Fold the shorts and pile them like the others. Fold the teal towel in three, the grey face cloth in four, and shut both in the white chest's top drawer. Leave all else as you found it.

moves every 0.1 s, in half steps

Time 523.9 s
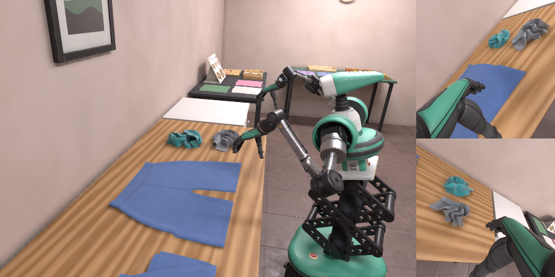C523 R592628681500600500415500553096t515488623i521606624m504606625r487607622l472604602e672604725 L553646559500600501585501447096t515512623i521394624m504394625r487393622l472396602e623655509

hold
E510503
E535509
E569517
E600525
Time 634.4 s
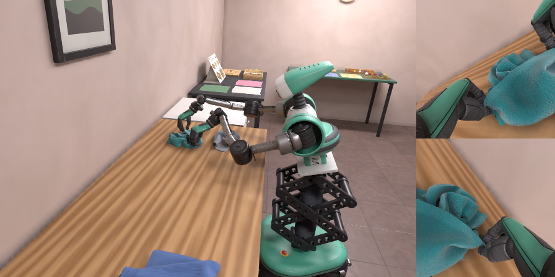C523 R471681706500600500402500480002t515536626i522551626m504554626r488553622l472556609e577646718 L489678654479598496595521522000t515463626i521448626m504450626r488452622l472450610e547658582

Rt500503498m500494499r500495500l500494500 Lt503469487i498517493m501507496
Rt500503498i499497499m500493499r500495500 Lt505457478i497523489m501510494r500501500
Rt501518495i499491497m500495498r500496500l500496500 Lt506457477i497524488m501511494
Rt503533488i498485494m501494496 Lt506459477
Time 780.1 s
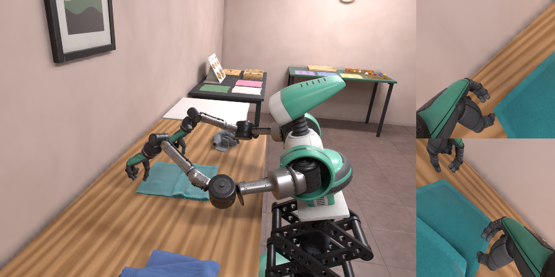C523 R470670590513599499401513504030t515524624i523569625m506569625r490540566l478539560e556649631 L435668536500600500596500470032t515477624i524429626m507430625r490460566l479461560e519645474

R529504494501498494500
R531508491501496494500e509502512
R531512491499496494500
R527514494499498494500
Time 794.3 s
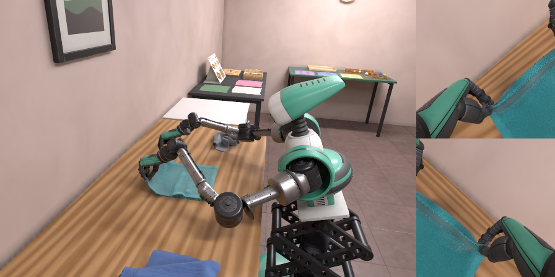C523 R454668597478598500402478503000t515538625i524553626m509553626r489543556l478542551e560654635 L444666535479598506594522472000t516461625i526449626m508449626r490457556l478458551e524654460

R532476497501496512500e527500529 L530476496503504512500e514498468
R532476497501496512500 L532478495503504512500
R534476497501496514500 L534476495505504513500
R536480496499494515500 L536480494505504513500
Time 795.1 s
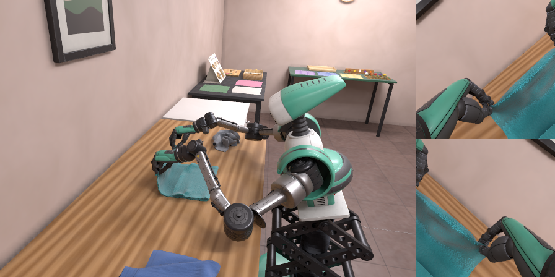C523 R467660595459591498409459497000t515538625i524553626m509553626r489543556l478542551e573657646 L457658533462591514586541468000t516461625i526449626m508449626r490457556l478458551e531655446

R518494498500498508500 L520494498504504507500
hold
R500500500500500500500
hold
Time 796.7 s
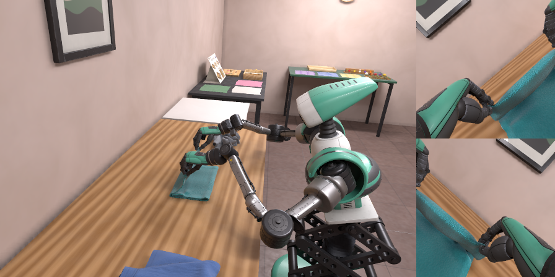C523 R495659591455590498411455496000t515538625i524553626m509553626r489543556l478542551e600657644 L485657529459590516584544468000t516461625i526449626m508449626r490457556l478458551e558656440

hold
hold
hold
hold
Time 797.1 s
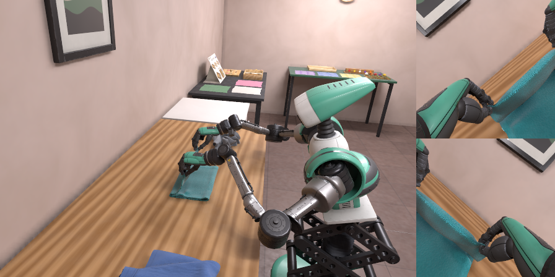C523 R494659591456590498410456496000t515538625i524553626m509553626r489543556l478542551e600657644 L484657529459590516584544468000t516461625i526449626m508449626r490457556l478458551e557656440

hold
hold
hold
hold
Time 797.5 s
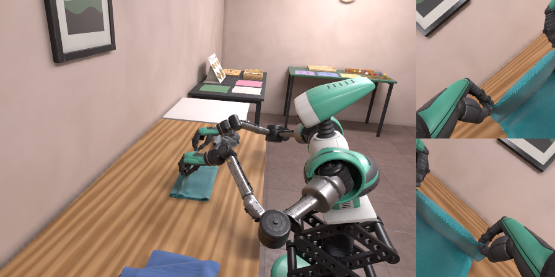C523 R494659591456590498410456496000t515538625i524553626m509553626r489543556l478542551e600657644 L484657529459590516584544467000t516461625i526449626m508449626r490457556l478458551e557656440

R508504498500500502500 L508504498500500502500
R516510499499498504500 L516510497501502504500
R522514497499498506500 L521512495503502505500
R524512497500498508500 L521512495504502507500
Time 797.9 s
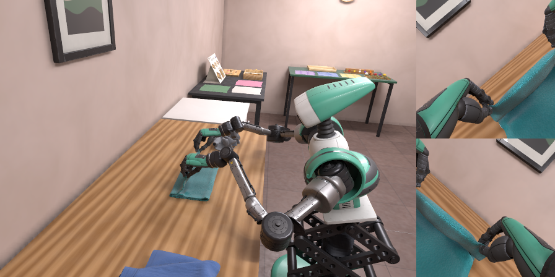C523 R496661591454589497412454495000t515538625i524553626m509553627r489543556l478542551e603658645 L486659529457589517582546467000t516461625i526449626m508449626r490457556l478458551e559657438

R524514497500498508500 L524514497504502507500
R524516497499496506500 L524516497502504508500
R522516497499496506500 L523518495502504508500
R524518497500498508500 L523520495504504507500
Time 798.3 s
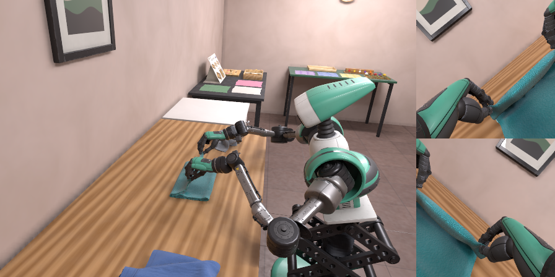C523 R501664590449586496414449493000t515538625i524553626m509553627r489543556l478542551e608660647 L491662528453586520579551466000t516461625i526449626m508449626r490457556l478458551e564658434

R524520497499498506500 L526520496503502505500
R524520497499498504500 L524518497501502504500
R524520497499498504500 L524520497501502504500
R524522497501498504500 L522522497501502504500
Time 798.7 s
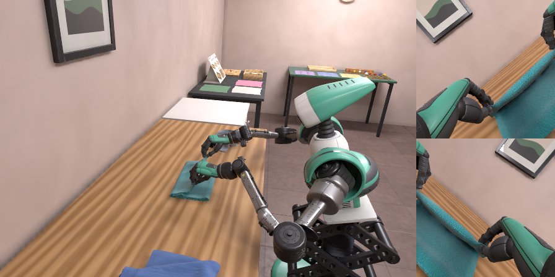C523 R505668590446584495416446493000t515538625i524553626m509553627r489543556l478542551e614662649 L495666527450584522577554466000t516461625i526449626m508449626r490457556l478458551e568660430

R522522497501498504500 L524524497503500503500
R520522498501498504500 L521522495503500503500
R520522498499500504500 L520522496
R520520498 L518520496500502502500
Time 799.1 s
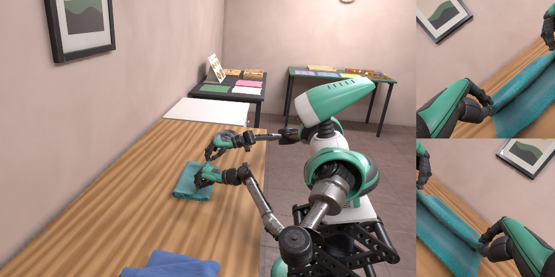C523 R510673589444582495418443492000t515538625i524553626m509553627r489543556l478542551e619664650 L499670527448582523575557467000t516461625i526449626m508449626r490457556l478458551e572661428

R518520496 L518520498
R516520497 L518518498
R514520499 L516520499
R514516499 L514516497
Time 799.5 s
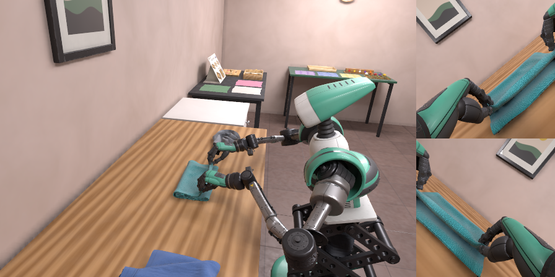C523 R513677589443582494418443492000t515538625i524553626m509553627r489543556l478542551e623665651 L503674526448582524575557466000t516461625i526449626m508449626r490457556l478458551e574662426

R510510498 L508510498
L504502499
R500500500
hold
L500500500
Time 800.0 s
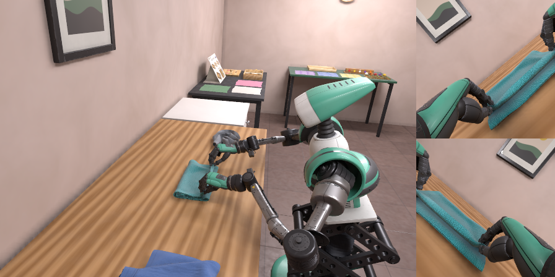C523 R514678588443582494418443492000t515538625i524553626m509553627r489543556l478542551e624665651 L504676526448582524575557466000t516461625i526449626m508449626r490457556l478458551e575662426

hold
hold
L500500500
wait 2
Rt502520492i497489495m497490494r500500501 L500500498t501481492i496510496m497507495r499500501
Rt501506496i500502499m498501497r501498503l501498502 Lt500495497i498499499m498498498r500501502l501501503
Rt500491499i499508498m499513498r500498505l501499505 Lt499510500i499486501m499486500r500502505l501502507
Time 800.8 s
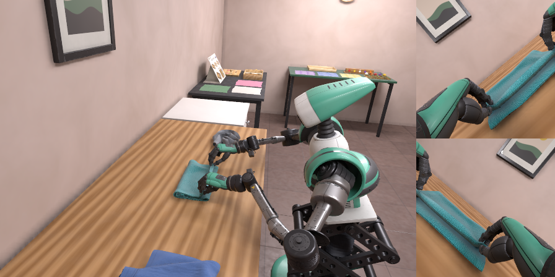C523 R514678588443582494418443492002t515538624i524556626m507555625r490541558l478541552e624665651 L504676526448582524575557466000t515461624i525446626m506446624r490458558l479459553e575662425

Rt500485500i500515500m499516499r500498508l501498505 Lt500516500i499487499m500482500r500502508l500502505
Rt500483501i500516499m499515500 Lt500517501i499484499m500484501
Rt500491501i500510500m499507501r500500504l500500502 Lt500509500i499491499m500493500r500500504l500500502
Rt500498500i500503499r500500502l500500502 Lt500502500r500500502
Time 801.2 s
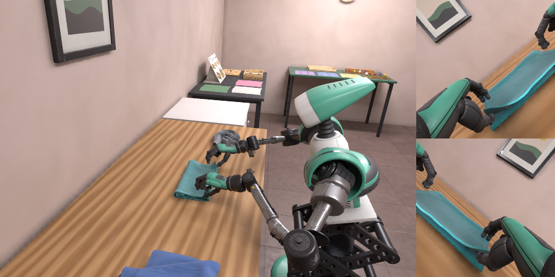C523 R514678588443582494418443492033t515523624i524571625m506571625r490540565l479540557e624665651 L504676526448582524575557466032t515477624i524430625m506429625r490460565l478461557e575662425

Ri500499500m500499500 Li500499500
Ri500499500l500500502 Ll501500501
Rl500500501
hold
Rl501499501
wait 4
R504496501 L504496499
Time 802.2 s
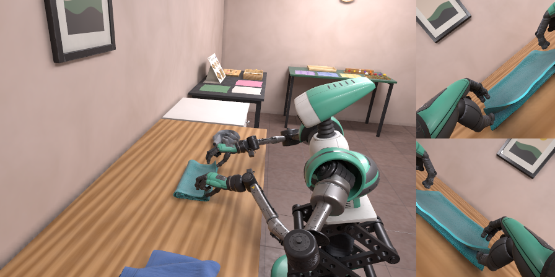C523 R514678588443582494418443492032t515523624i524570625m506570625r490540566l479539560e624665651 L504676526448582524575557466032t515477624i524429625m506429625r490460566l479461559e575662425

R509492502 L507492496
R513490501e508484510 L511488494
R513490503 L513488493
R513490503 L513488493
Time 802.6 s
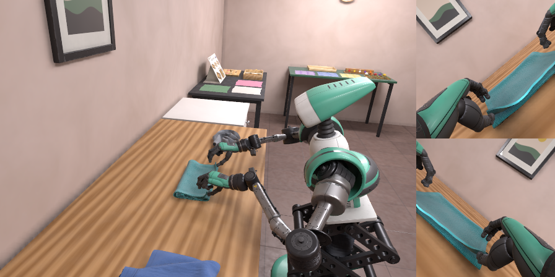C523 R516676589443582494418443492032t515523624i524570625m506570625r490540566l479539560e625663652 L506674525448582524575557466032t515477624i524429625m506429625r490460566l479461559e576660424

R513490503 L510490492
R513490501 L508490492
R513490501 L509490494
hold
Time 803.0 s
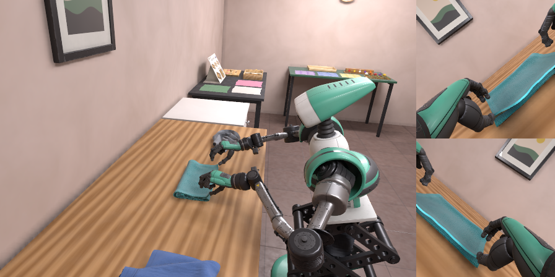C523 R519674589443582494418443492032t515523624i524570625m506570625r490540566l479539560e627661653 L508672523448582524575557466032t515477624i524429625m506429625r490460566l479461559e577659422

hold
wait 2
L502498500
R507496503t500494500i500506500m500506500 L507494494t500506500i500494500m500494500e502486491
R521490510t500488500i500512500m500512500 L515488482t500512500i500489500m500489500
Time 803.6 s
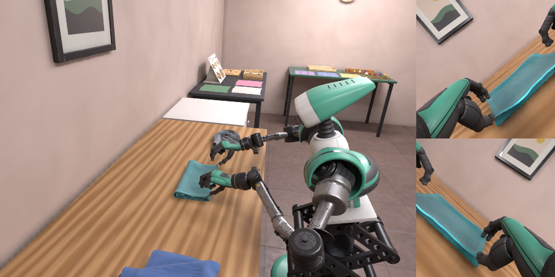C523 R519674589443582494418443492032t515523624i524570625m506570625r490540566l479539560e628660654 L508672523448582524575557466032t515477624i524429625m506429625r490460566l479461559e577657422

R526482517t500487500i500513500m500513500 L517482474t500513500i500488500m500488500
R523476522 L510478471i500492500
R514474526502500498500 L502476471500500498500
R507472531501502496500 L494472471
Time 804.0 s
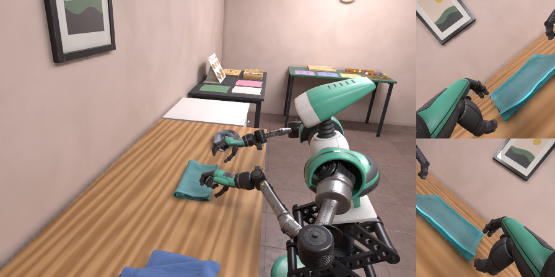C523 R523670594443582495418443492059t515510624i524584625m506584625r490540566l479539560e633654657 L510668517448582523575557466059t515490624i524416625m507416625r490460566l479461559e581650417

R505468532501504496500 L492468471497500497500
R505464532499504496500 L490466472497500495500
R505462532501504496500 L486466474
R503462532501504494500 L484464475499500496500
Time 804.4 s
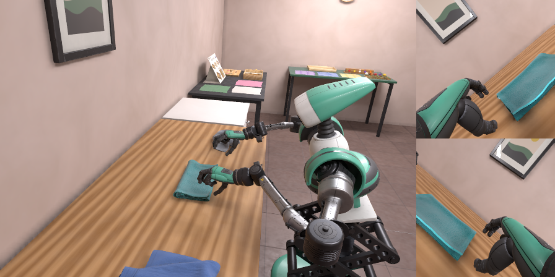C523 R524663600446584496416446494060t515509624i524584625m506584625r490540566l479539560e636647659 L508662512451584522577554465059t515491624i524416625m507416625r490460566l479461559e584643414

R499460533 L480464476499500496500
R497458531499502496500 L477462478499500496500
R497460531501504496500 L475466481497500497500
R496462528 L474466485497500497500
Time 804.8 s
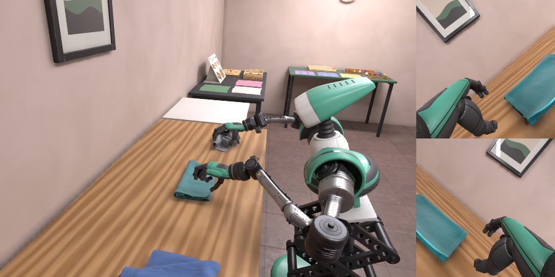C523 R524656606448585497415448496060t515509624i524584625m506584625r490540566l479539560e637642660 L505656508453585522578552465059t515491624i524416625m507416625r490460566l479461559e584640413

R495470522502502498500 L479474488
R496484511 L489486494
hold
hold
hold
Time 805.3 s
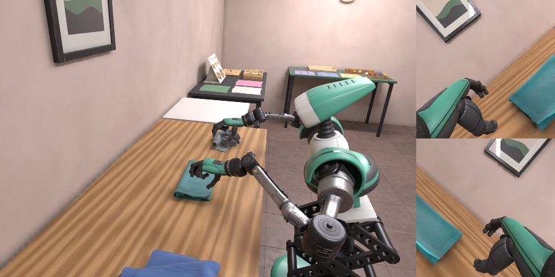C523 R523651610449586498414449497060t515509624i524584625m506584625r490540566l479539560e637641660 L501651506454586521578551464059t515491624i524416625m507416625r490460566l479461559e583640414

R502500500
hold
B500496500
R500498500 B500488500
B501478500
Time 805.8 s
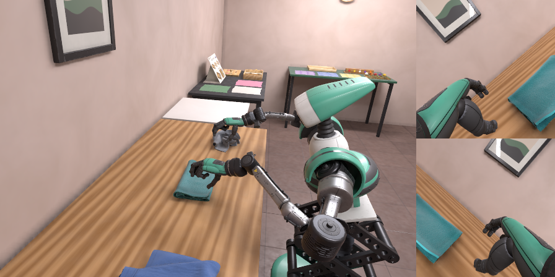C523 R524651612450586499414449496060t515509624i524584625m506584625r490540566l479539560e638641662 L502652508454586521579551465059t515491624i524416625m507416625r490460566l479461559e584640415

B501469500
B501461500
B501453500
B502447501
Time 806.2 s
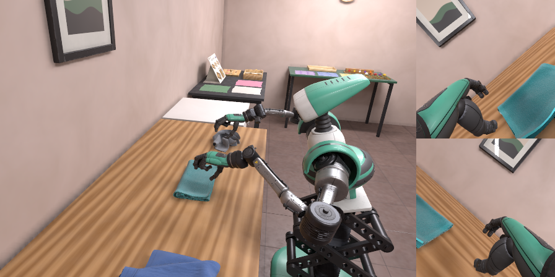C523 R527651628449586499414449496060t515509624i524584625m506584625r490540566l479539560e640641676 L505652524454586521579551465059t515491624i524416625m507416625r490460566l479461559e586640430

B502441501
B502436500
B501432500
B502430500
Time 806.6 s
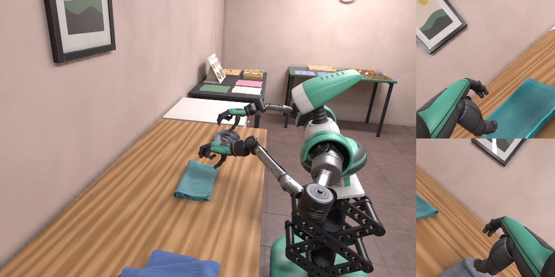C523 R531651651449586498414449496060t515509624i524584625m506584625r490540566l479539560e645641701 L509652547454586521579551465059t515491624i524416625m507416625r490460566l479461559e591640455

B502428501
B502428500
B502429501
B502431500
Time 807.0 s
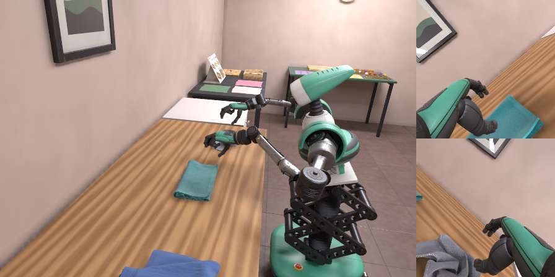C523 R537651683449586498414449496060t515509624i524584625m506584625r490540566l479539560e650641729 L515651579454586521579551465059t515491624i524416625m507416625r490460566l479461559e597640483

B502434500
B501439500
B502445501
B501452501
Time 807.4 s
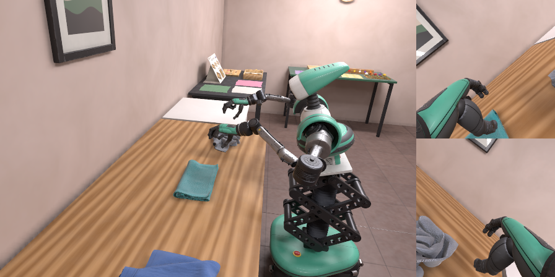C523 R542651706449586498414449496060t515509624i524584625m506584625r490540566l479539560e655641754 L520651602453586520579551465059t515491624i524416625m507416625r490460566l479461559e601640507

B501459500
B501467500
B501476500
B500485500
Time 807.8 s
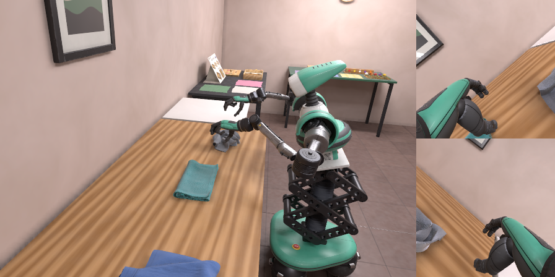C523 R544652719449586498414449496060t515509624i524584625m506584625r490540566l479539560e657641768 L522651615454586520579551465059t515491624i524416625m507416625r490460566l479461559e604640521

hold
hold
hold
hold
